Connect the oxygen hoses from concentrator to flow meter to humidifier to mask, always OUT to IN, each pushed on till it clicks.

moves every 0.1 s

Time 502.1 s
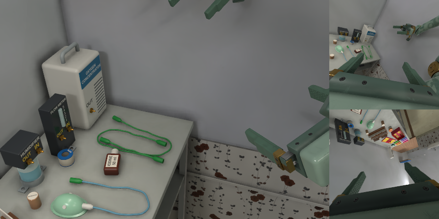C537 R506571439435546440567498426110e571500425 L537577347463527589582465545110e573588232

hold
B502499504
B506497515
B511493530
B517490545
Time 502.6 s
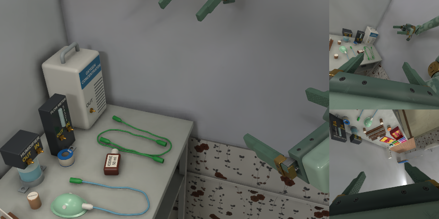C537 R499570434439546436572498430110e566500423 L535577343457527586579466550110e576588231

B522488556
R499500500 L499500500 B525486565
B527485572
B529484575
B529484574
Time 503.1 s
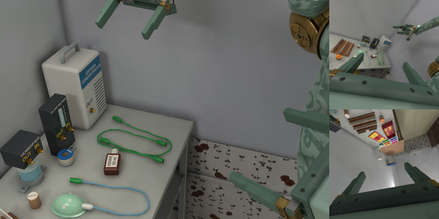C537 R467570405457546423587498450110e536500413 L525577327437527573564465568110e593588229

B527485569
R500500500 B524487562
B520489552
B515492539
B509495524
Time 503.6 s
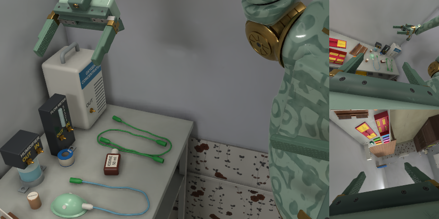C537 R448571378473546416595498468110e513500397 L520577312424527560550465579110e607588230

hold
hold
R502500502500501499500 B500500500
R501505505500505494500
R501512508499510487500
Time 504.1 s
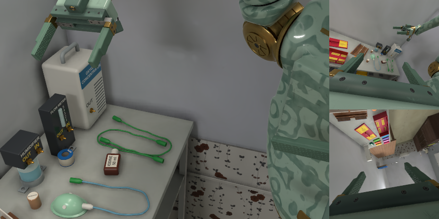C537 R448572378472548417593492464110e511500395 L521577312424527559549465580110e608588230

R502518514498515480500
R504521518498519476500
R504523520498521474500
R504524520498523474500
R503525520497524474500
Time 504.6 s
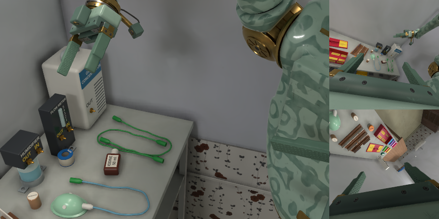C537 R449584388467559426562454436110e505505388 L521577312424527559549465580110e608588230

R503525520497525475500
R504524521497525476500
R504524521496526477500
R504524521496527478500
R504524521496528479500
